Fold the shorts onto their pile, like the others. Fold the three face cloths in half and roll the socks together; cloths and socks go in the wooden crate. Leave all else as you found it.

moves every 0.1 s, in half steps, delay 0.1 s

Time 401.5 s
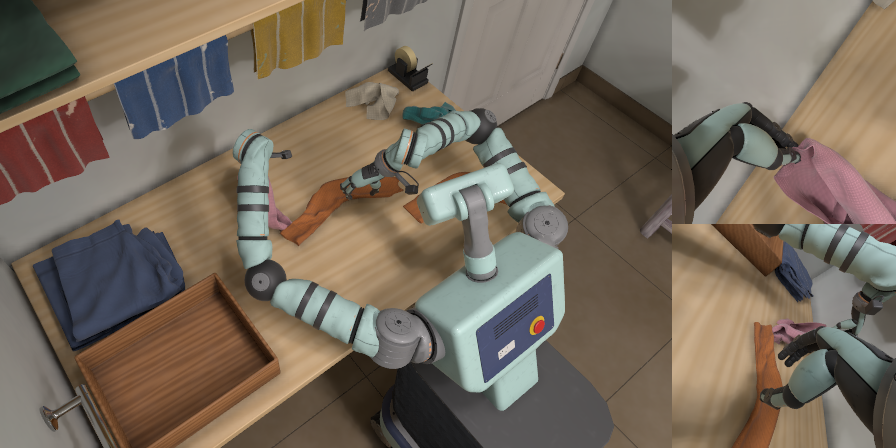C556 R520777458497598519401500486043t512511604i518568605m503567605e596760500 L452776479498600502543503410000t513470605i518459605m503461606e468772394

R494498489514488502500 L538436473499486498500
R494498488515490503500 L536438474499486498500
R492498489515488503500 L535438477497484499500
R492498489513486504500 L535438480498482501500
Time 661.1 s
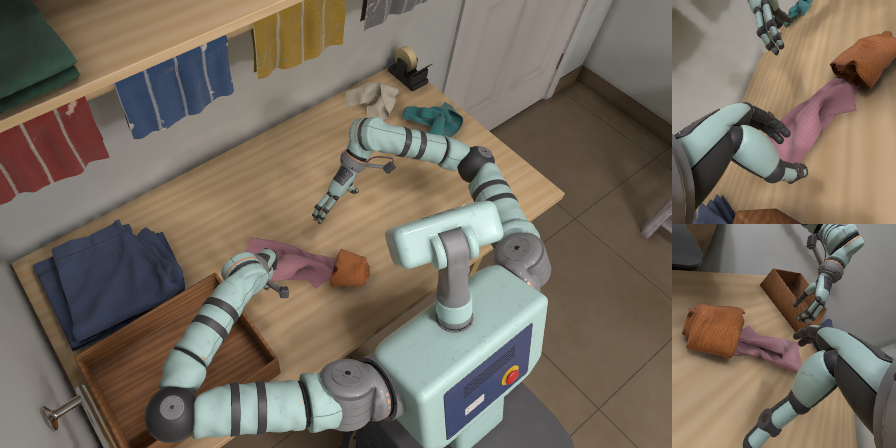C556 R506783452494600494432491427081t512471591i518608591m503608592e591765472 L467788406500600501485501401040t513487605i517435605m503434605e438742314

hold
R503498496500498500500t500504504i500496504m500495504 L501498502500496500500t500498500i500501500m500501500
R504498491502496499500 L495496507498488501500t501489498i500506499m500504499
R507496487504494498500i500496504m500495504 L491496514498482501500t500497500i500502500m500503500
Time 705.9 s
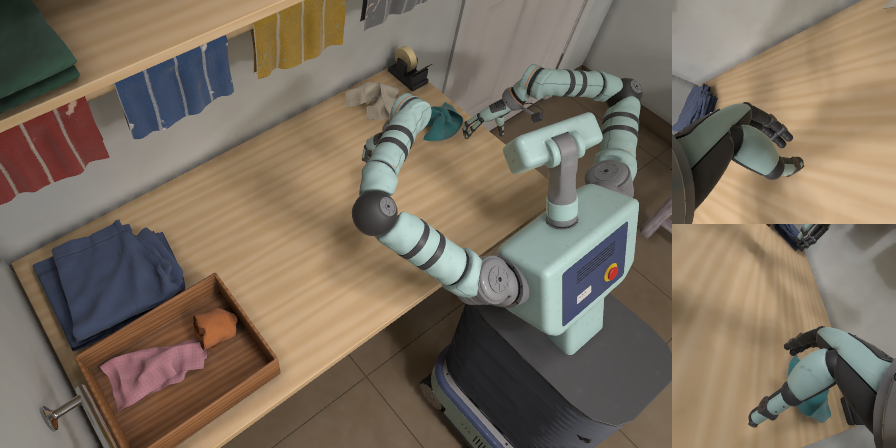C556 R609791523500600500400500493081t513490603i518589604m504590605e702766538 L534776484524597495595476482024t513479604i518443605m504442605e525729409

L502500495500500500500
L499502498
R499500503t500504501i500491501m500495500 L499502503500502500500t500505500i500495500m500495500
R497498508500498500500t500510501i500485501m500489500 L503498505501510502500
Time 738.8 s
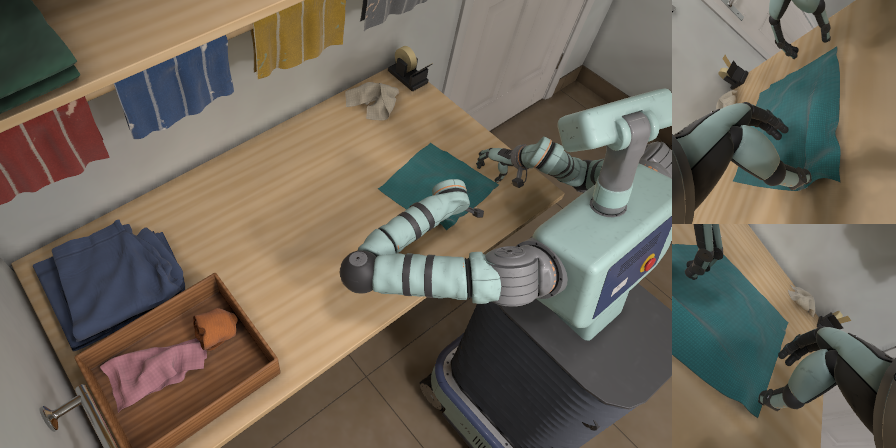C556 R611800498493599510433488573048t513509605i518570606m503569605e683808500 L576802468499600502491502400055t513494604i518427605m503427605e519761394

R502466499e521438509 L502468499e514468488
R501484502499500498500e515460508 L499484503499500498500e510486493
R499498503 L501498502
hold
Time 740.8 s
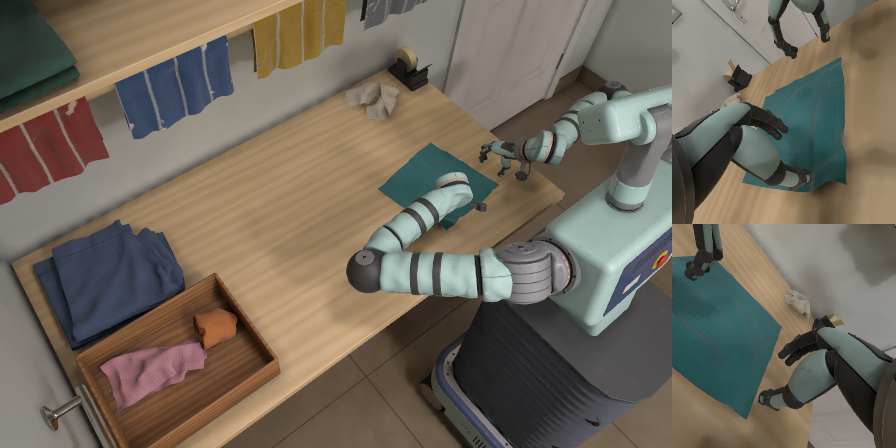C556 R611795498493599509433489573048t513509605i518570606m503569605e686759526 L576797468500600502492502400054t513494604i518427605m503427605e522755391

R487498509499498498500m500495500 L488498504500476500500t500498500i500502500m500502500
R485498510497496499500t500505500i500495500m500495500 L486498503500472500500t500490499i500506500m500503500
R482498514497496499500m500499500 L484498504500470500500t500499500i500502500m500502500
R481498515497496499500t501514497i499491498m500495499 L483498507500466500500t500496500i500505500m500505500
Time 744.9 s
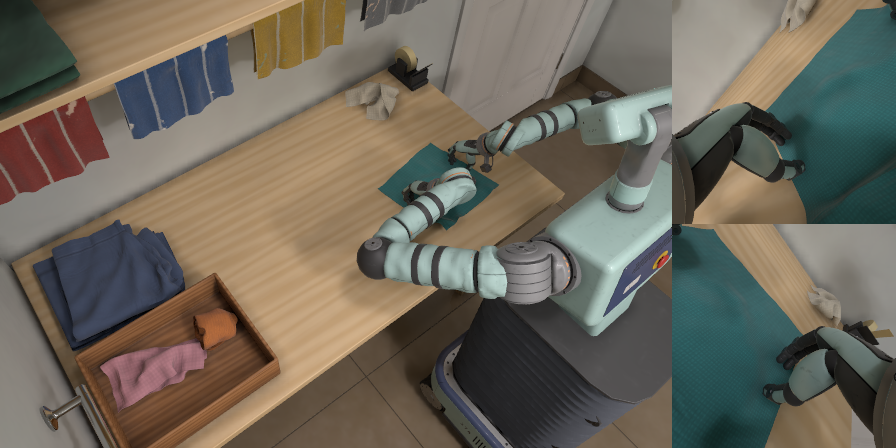C556 R594811511499600501425499566032t512517604i517562606m503562605e682765523 L561809475499600500575500434031t513483604i518439605m503438606e528763404

hold
Rm500500501 L500498500
Rm500500501
Ri499500501 L502498499
L502500499
hold
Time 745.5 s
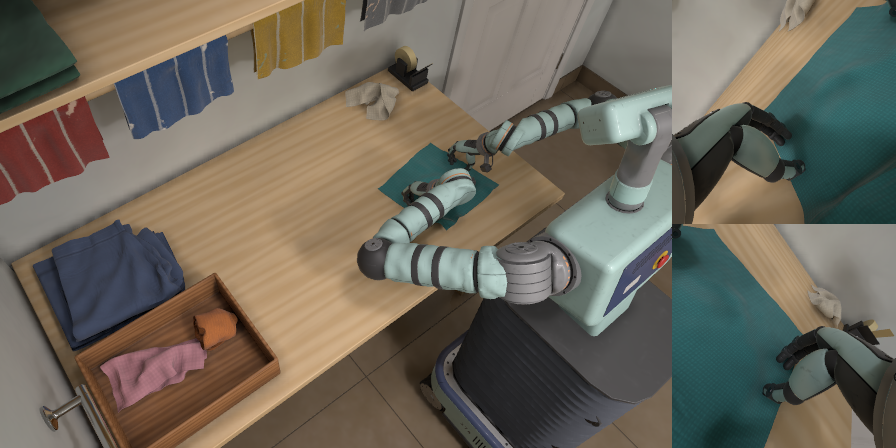C556 R594811511500600501425499566031t513518605i518562605m503561605e681765523 L561810475500600500575500434031t513483604i518439605m503438606e528763404

Rt501497501
hold
Rt501497500
hold
Rt501496500 Lt500495500i500505500m500505500
hold
Li500505500m500506500
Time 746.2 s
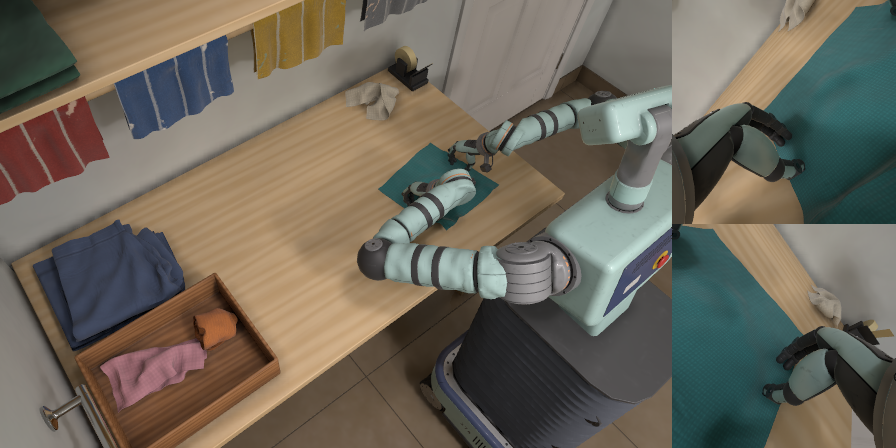C556 R594811511500600501425499566031t513517604i517561606m503561605e681765523 L561810475499600500575500434027t513481604i518441605m503441606e528764404

Rm500501500 Lt500496500i500505500m500506500
Ri501500499 Li500505500m500506500
Lt500497501i500505500m500506500
Lt500497500i500505500m500506500
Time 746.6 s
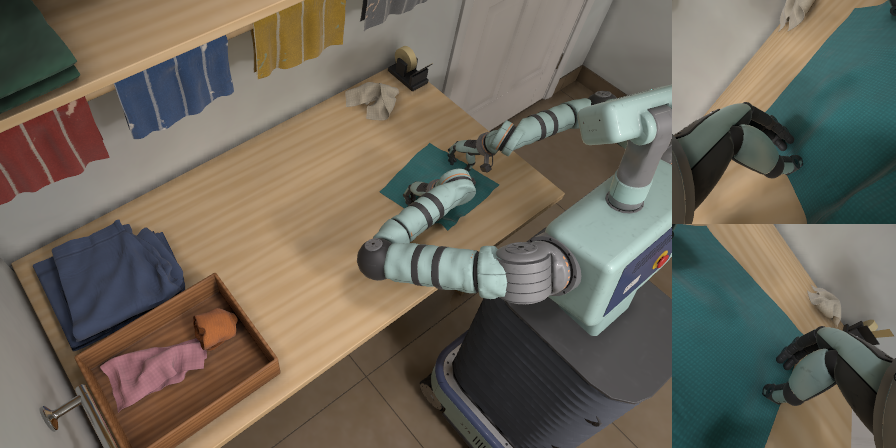C556 R594811511499600501425499566031t513517604i518561605m503561605e681765523 L561810475499600500575500434016t513476604i518447605m503448606e528764404

Lt500496500i500505500m500506500
Ri500500501 L501500497t500495500i500505500m500506500
Lt500495500i500506500m500506500
Rt501496501m500501501 L502500499t500495500i500506500m500506500
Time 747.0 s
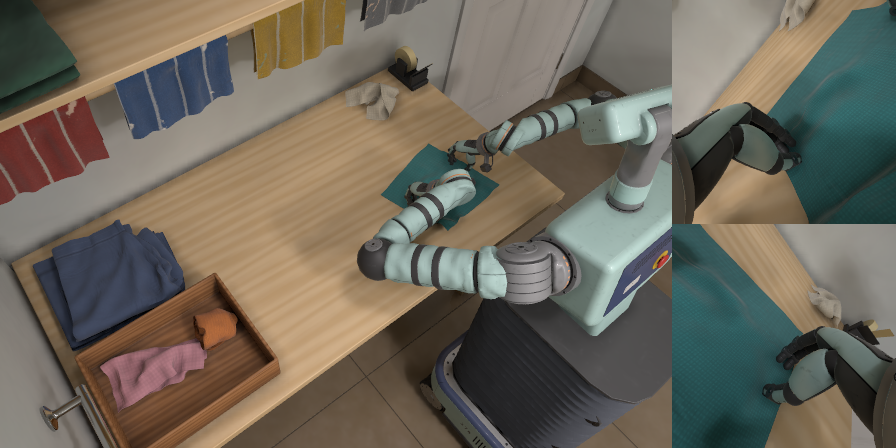C556 R594811511500600501425499566032t513517604i518562605m503562605e681765523 L561810475499600500575500434006t513472605i518453606m503454606e528764403

Ri499500500 Lt500494500i500506499m500506500
Lt500494499i500506498m500505499
Lt500494500
L502502499t500494500i500503499
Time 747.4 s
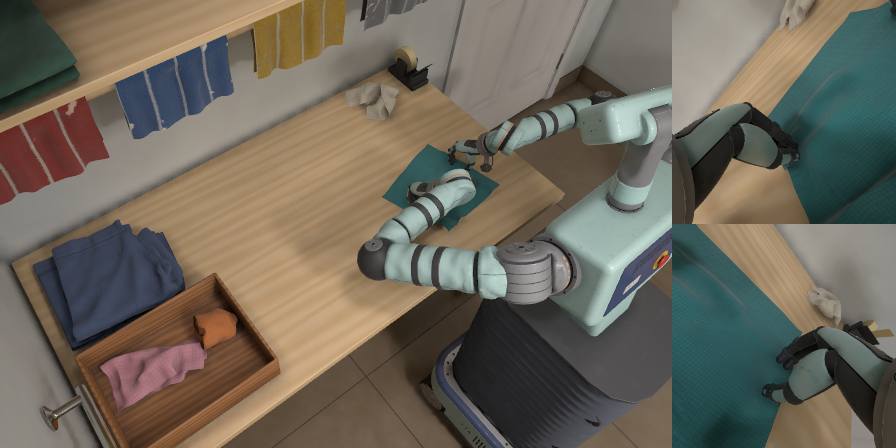C556 R594811511500600501425499566032t513517605i517561606m503562605e681765523 L561810475499600500575500434000t513468605i518459605m503460605e528764404

Rt501496500 Lt500493499
R501504497 Lt500493499i499500500
L499500498t502483493i499509496m501505497
Lt504471486i498517492m501510495
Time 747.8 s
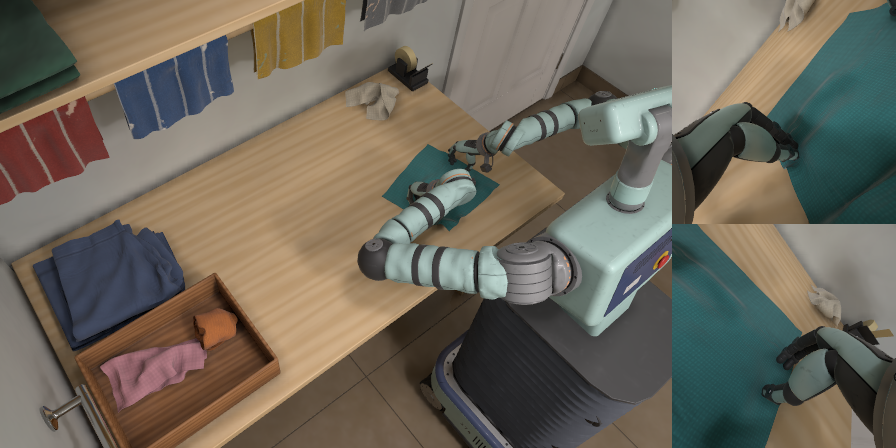C556 R594811511499600501425499566033t513516604i517561605m503562605e681765523 L561810475500600500575500434000t512465606i518458606m503461605e528764404

Lt505463479i497524487m502513493
L502500499
L502500499
Rt501498500 Lt506469481i497522487
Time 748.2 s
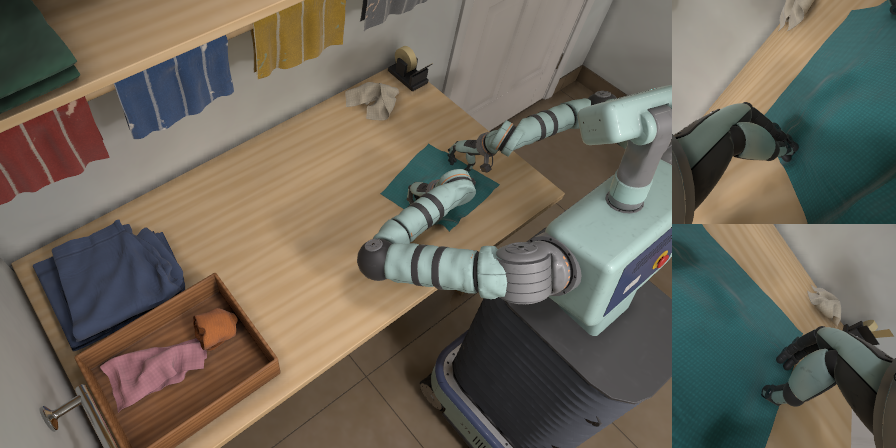C556 R594811511499600501425499566033t513516604i517561605m503561605e681765523 L561811475499600500575500434000t511458603i518460605m503464604e528764404

hold
Rt501499501
Rm501502500 Lm502509494
hold
Rt500504500i500494500m500495500 Lt506471482
R502502499t500506500m499495500
Ri500494500m499495500
Rt500506500i500494500m500495500
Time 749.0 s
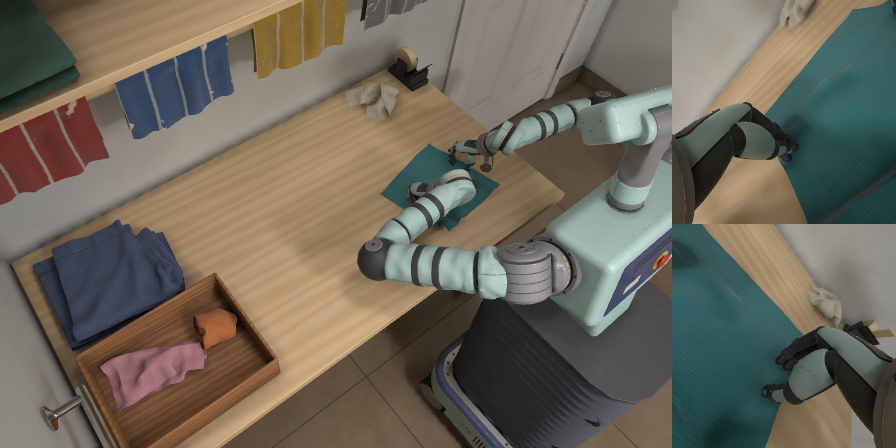C556 R594811511500600500425499566028t513518605i517557606m504559605e681765523 L561811475499600500575500434000t511457603i518460605m503464604e528764403

Rt500507500i500494500m500495500
Ri500494500m500495500
R502504499t500507500i500494500m500495500
Rt500508499i500494500m500495500
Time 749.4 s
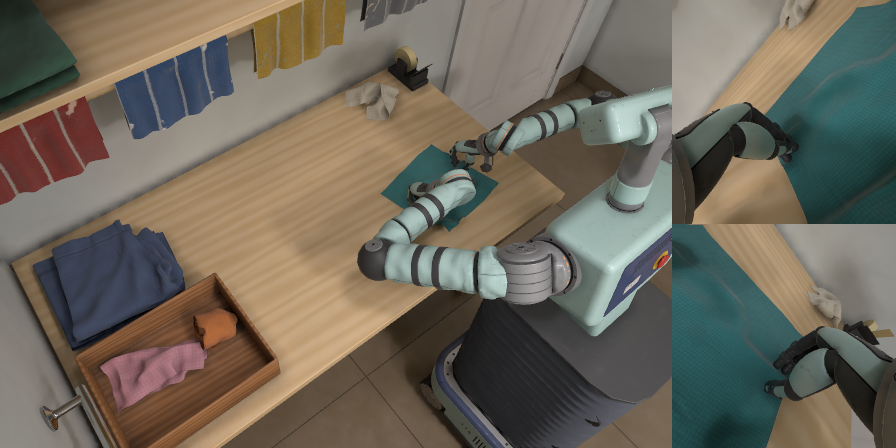C556 R594811511500600500425499566017t512523605i517550606m503553605e681765523 L561811475499600500575500434000t511457603i518460605m503464604e528764403

Rt501508499i500493500m500495500
R500502500t501508499i500493499m500494500
Ri500493499m500495500
R502502499t500506500m500495500
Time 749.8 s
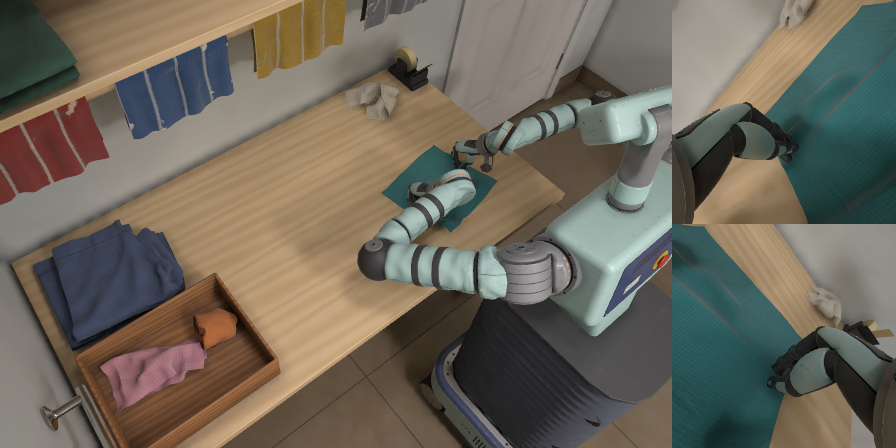C556 R594811511500600501425499566003t512530605i517543606m503547605e681765523 L561811475499600500575500434000t511457603i518460605m503465604e528764403

Rt500501500m500495500
R502504499i500496499m500494500
Rt500505499i500498499m500498499
R504504498t502518494i499491496m501496497
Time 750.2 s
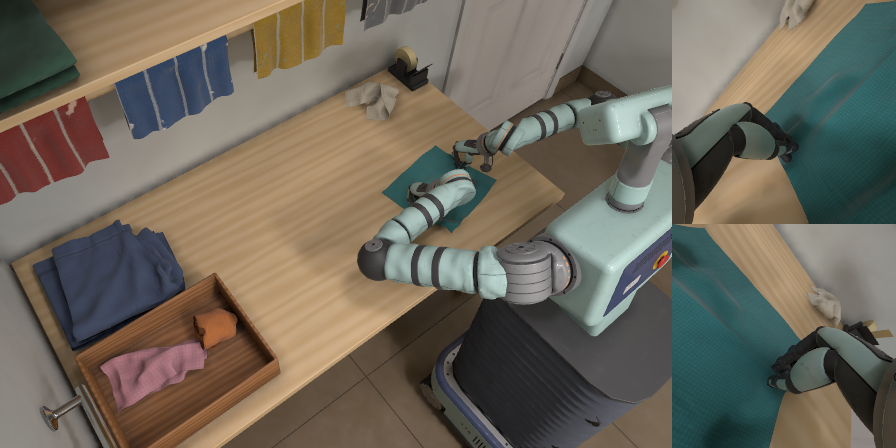C556 R593810511499600501425499566000t512529605i518542605m503542606e681765523 L561811475499600500575500434000t511457603i518460605m503465604e528764403

Rt503531486i498483491m501491494
Rt505539478i497478487m501487492
Rt505538479
hold
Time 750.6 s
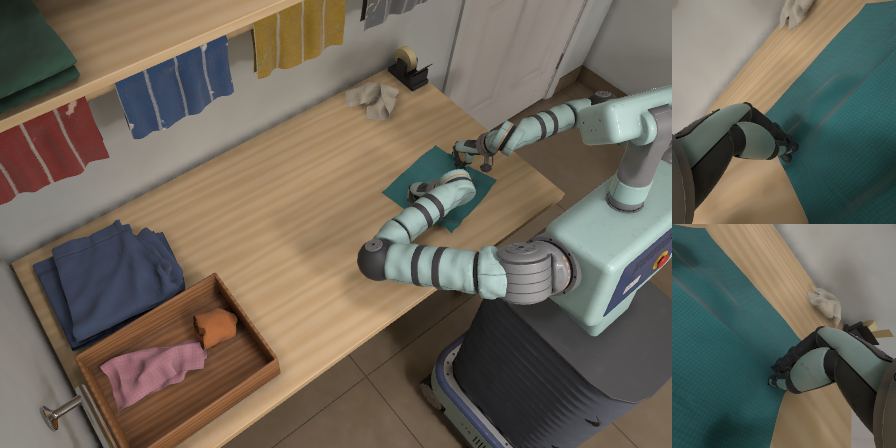C556 R594811511499600501425499566000t512531605i518542605m503543606e681765523 L561811475499600500575500434000t511457603i518460605m503465604e528764403

hold
hold
L500492500
L502484499
L502484499
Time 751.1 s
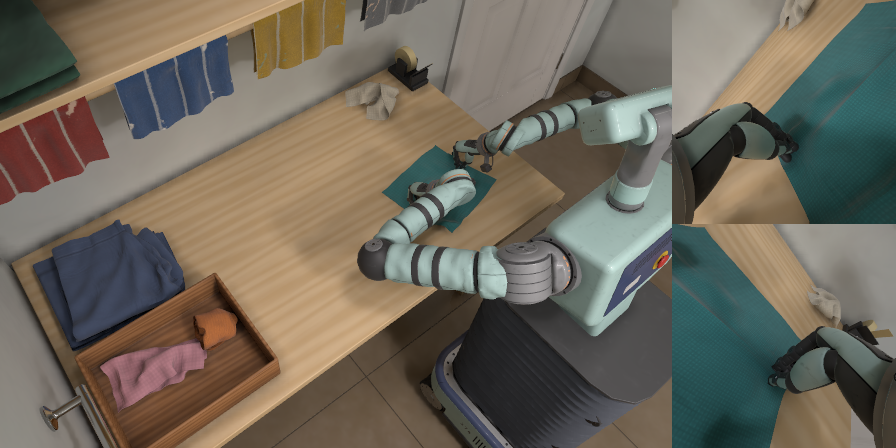C556 R594811511499600501425499566000t513531605i518542605m504544606e681765523 L561810475500600500575500434000t511457603i518460605m503465604e528764404

L500488500
L500492500
Lt501506501i500499500m500494501
Lt500507501i501498501
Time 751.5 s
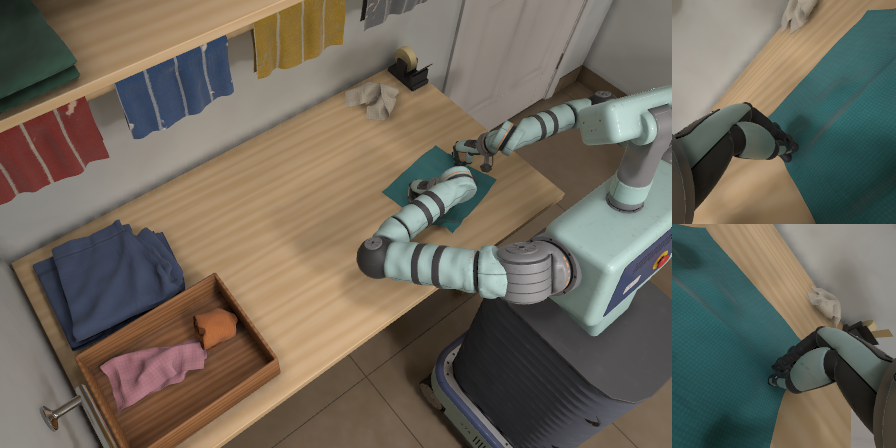C556 R594811511499600501425499566000t513531605i518542605m504544606e681765523 L561808475499600500575500434000t511457603i518460605m503465604e528762404

hold
Lt499502499i500503499
hold
L499498498t499500499i499504498m499497501
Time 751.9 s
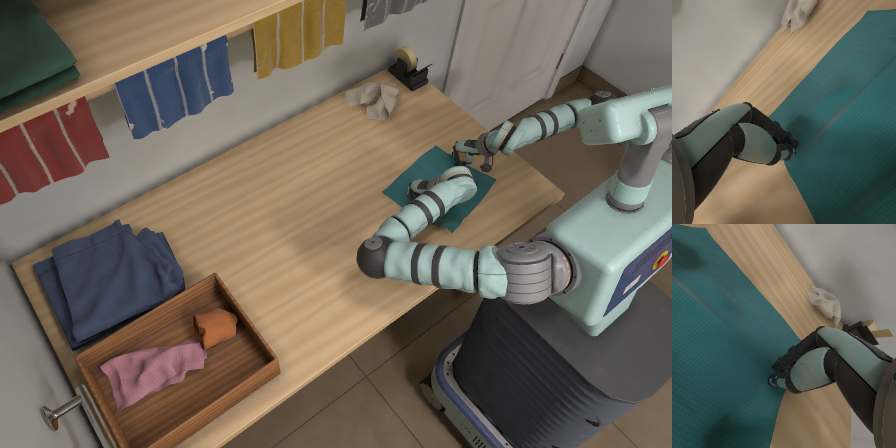C556 R594811511499600501425499566000t513531605i518542605m504544606e681765523 L561808475499600500575500434000t513460603i520456606m504462604e528762404

Li499504499
Li500503499
Lt499500500
hold
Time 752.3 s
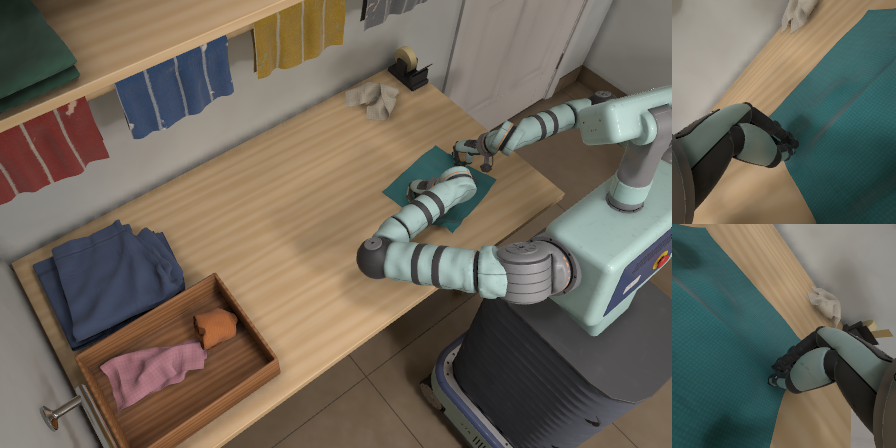C556 R594811511499600501425499566000t513531605i518542605m504544606e681765523 L561808475499600500575500434000t512460602i520456606m503462603e528762404

Lt499500500
Lt498503500i500499500m499495502
Lt498512501i501491502m499487503
Lt498523501i501480503m498478504
Lt498524500i502476502m499481502
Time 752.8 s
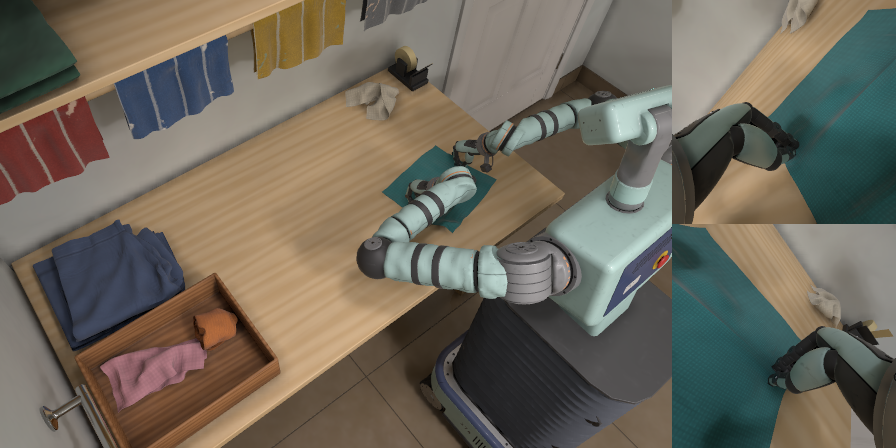C556 R594811511499600501425499566000t513531605i518542605m504544606e681765523 L561808475499600500575500434000t511466603i520456606m502455605e528762404

Lt500516500i500483501m501485500
Li499489499
Lt501503501i498492498m501496499
Lt501501501
